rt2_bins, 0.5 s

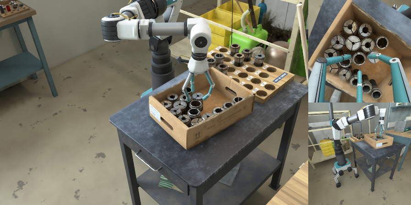R 597 -360 913, -9 0 -100, 7 100 -1, 63, tips 0 -38 199, 33 19 199, -33 19 199. Base. Camera 1325 -1201 1771, -60 50 -62, 68 73 -8

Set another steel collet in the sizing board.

0 130 128 115 128 128 128 163 128 128 128 128 128 128 128 128 128 128 128 128
